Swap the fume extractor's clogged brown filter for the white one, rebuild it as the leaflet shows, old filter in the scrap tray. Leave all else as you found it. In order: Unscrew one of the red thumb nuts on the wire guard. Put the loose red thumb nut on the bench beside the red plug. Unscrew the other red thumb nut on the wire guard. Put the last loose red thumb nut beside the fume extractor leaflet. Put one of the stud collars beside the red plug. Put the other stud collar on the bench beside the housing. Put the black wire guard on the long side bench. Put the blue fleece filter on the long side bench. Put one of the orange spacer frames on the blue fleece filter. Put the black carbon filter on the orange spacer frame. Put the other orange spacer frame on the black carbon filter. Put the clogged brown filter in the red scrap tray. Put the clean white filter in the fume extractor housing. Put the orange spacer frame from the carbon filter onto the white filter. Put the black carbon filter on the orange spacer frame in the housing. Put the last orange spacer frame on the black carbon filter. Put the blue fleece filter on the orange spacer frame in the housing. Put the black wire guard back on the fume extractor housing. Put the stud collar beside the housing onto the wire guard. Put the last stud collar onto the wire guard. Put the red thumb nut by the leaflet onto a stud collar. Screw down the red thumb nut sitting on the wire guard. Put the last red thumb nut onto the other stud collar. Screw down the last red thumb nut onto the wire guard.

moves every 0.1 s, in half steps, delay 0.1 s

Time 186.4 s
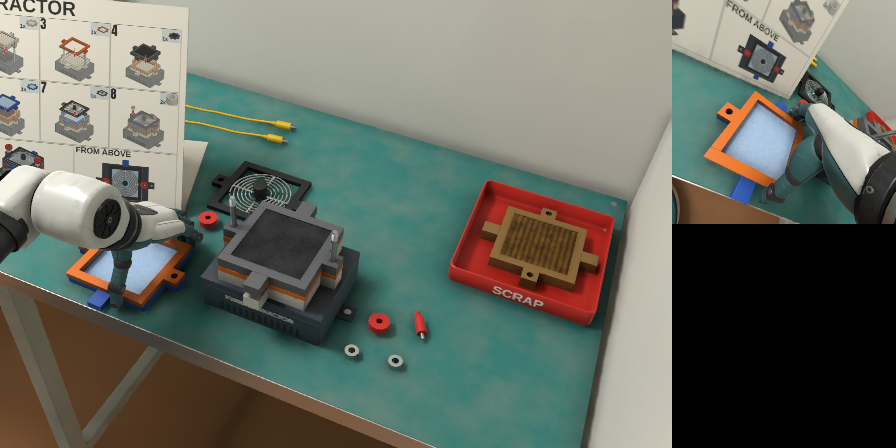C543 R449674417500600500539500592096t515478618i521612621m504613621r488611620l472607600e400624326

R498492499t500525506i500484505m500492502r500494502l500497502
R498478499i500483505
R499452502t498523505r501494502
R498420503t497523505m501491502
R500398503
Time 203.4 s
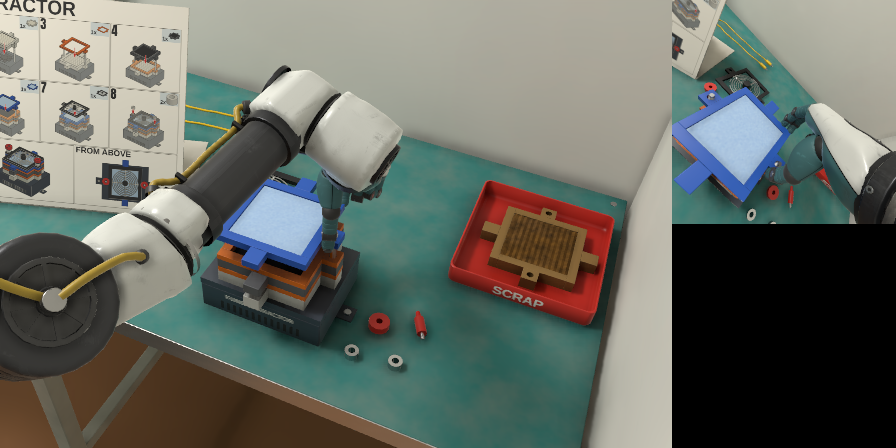C543 R511644412495600501512500599068t516504625i524589625m507585625r490543556l478541551e455593331

R497520500500500497500t501524499i499486500m499490499
R497508500t500508500i500495500m500496499
R497504498t500499500i500501500m500501500
R498498499500500500500t500497500i500503500m500503500
Rt500496500i500505500m500505500
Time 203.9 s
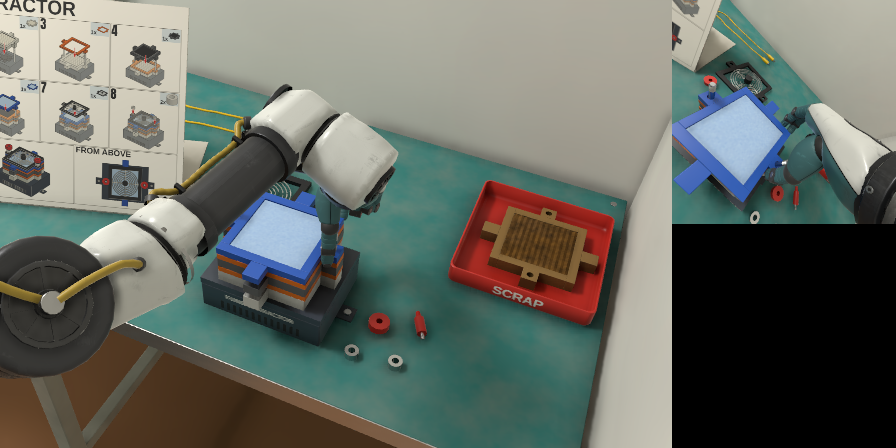C543 R511650412496600501512500599070t515502624i524590625m506585625r490543556l478541551e454595333

Rt500490500i500511500m500516500r500498503l500499501
Rt500492500i500508500m500513500r500497504l501498505
Rt500497500i500504500m500508500r500498506l500499504
R496490499i500499500r500499503l500499503
R496476499r500500502l500500502
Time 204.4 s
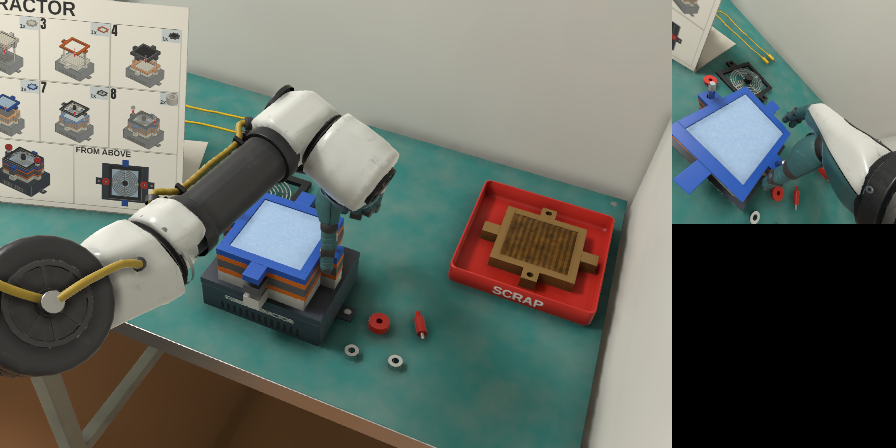C543 R511650412496600501512500599093t515492624i524601625m506600625r490540560l478540555e454595333

R498458499r500500502
R498438499l501500502
R496430502t500510500i500489500m500489500r500500504l501499503
R491436509500502500500t500511500i500488500m500488500
R483454524500504500500t500510499i500488500m500488500
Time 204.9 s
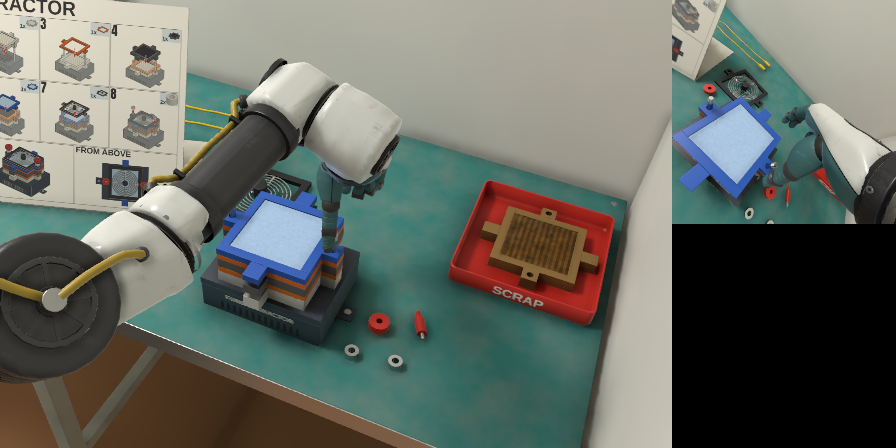C543 R511639412496600501512500599086t515496625i524597625m506598625r490540564l478539558e457591329

R470476550500508497500t499509499i500488500m500488500
R455498573500512497500t499510500i500488500m500488500
R446508589498516496500t500512500i500488500m500488500
R443516594498516496500t500511500i500488500m500488500
R444526592498516496500t500510500i500495500m500495500
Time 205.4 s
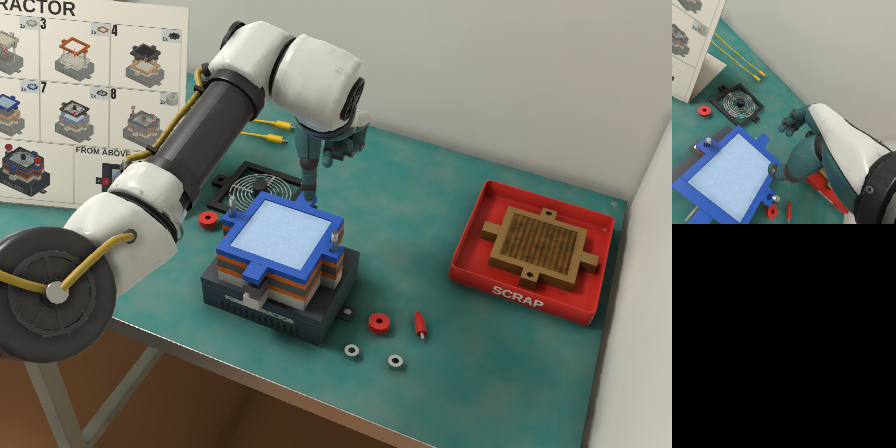C543 R504635425498600500520500598049t515513624i524577625m506577625r490540566l479539559e451598340

R446538586500514497500t500508500i500495500m500495500
R449548582501514498500t500504499i500496499m500497499
R451558578501514498500t500502500i500498500m500497500
R454564575500514497500t501506499i500496499m500497499r500500499
R457564567500512497500t502517496i499492498m500493498r500500497l500501498
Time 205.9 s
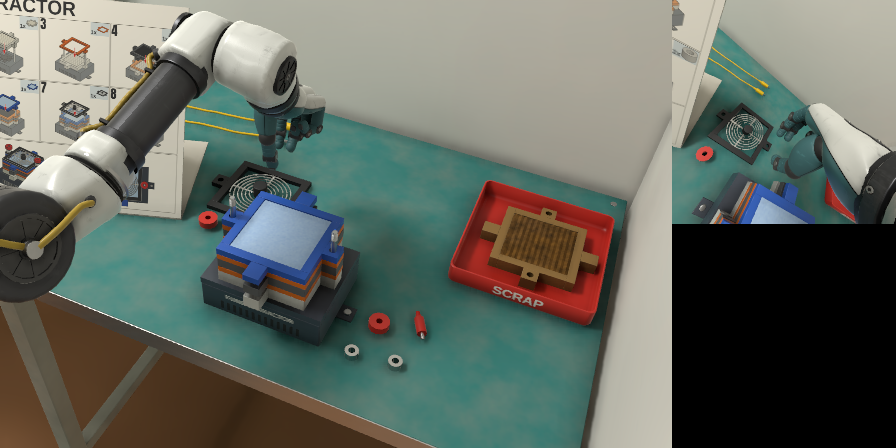C543 R491646446499600500532500595029t515524624i524568625m506569625r490540566l479539559e435607362

R465562556501510498500t500503500i500499500m500499500r501500500l500501500
R475554539501508498500t499496501i500503501m500502501r500500501l500500501
R488544516
R495530504
R500516497
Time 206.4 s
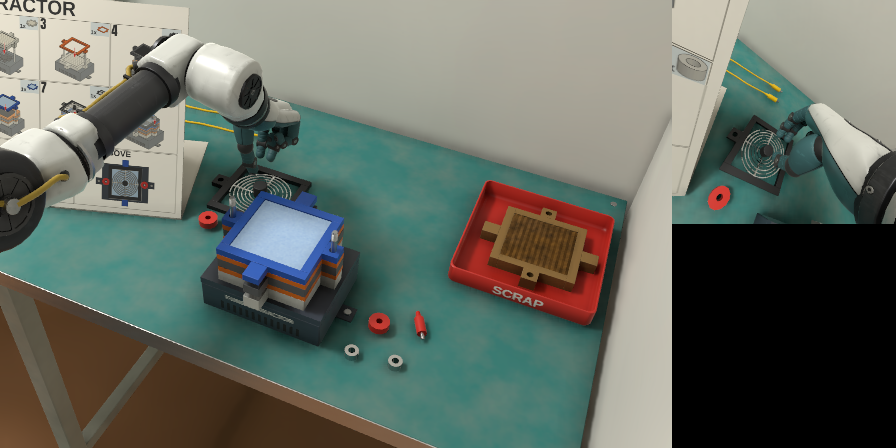C543 R484661459500600500539501592025t515527624i524567625m506568625r490540566l478539560e425606375

hold
R498498499
hold
hold
R497504498
R498514496
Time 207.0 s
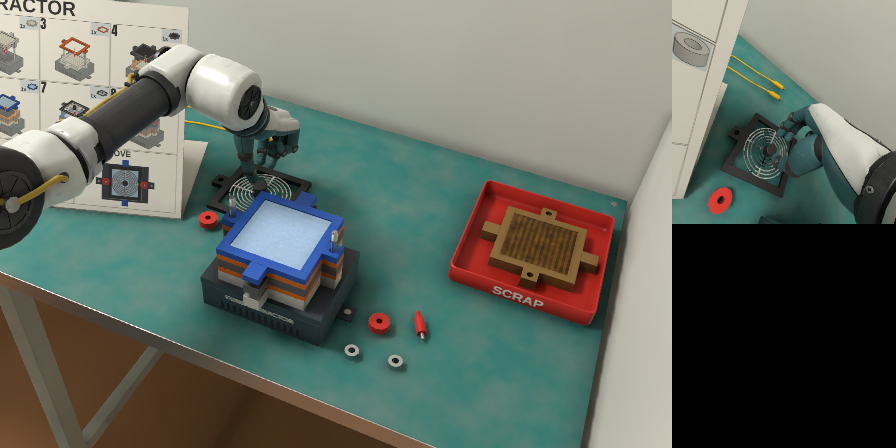C543 R484663459500600500539500592027t515526624i524568625m506568625r490540566l478539560e425606375

R500526497
R500530500
R497528500
R497518500t500505500i500495500m500495500
R497510498
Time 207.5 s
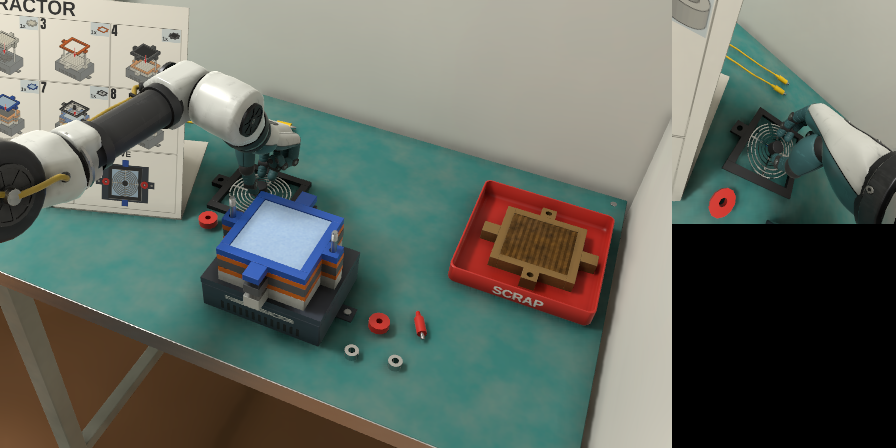C543 R484670459500600500539500592027t515526624i524568625m506568625r490540566l478539560e425605377

R497504498t500505500i500495500
R497502498t500501500i500495500m500495500
Rt500499500i500495500m500495500
Ri500499500m500495500
Rt501502500i500498500m500500499
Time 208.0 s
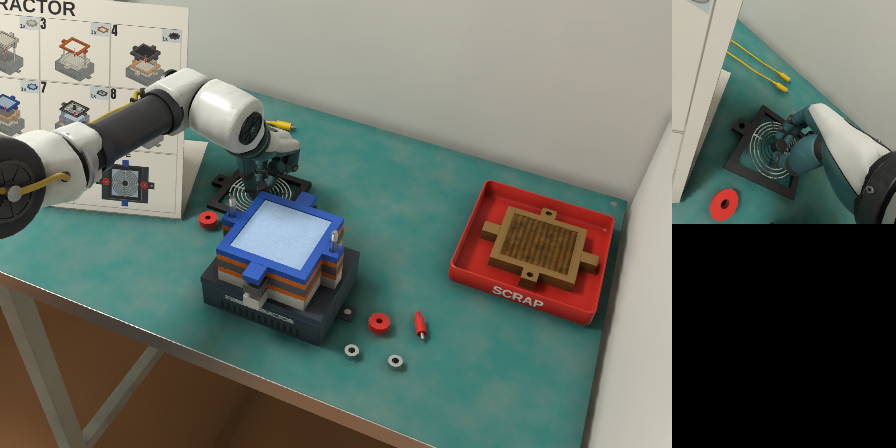C543 R484672459500600500539500592017t515529624i524561626m506561625r490540566l478539560e425605378

R497498498t501508498i499497499m500499499r500500499l501500499
Rt501512497i499495498m500498498r500500497l501500497
Rt501509498i499496498m500497499
R498488499i499495498m500496499r500500497
R497474500t501508498r500500497l501500497
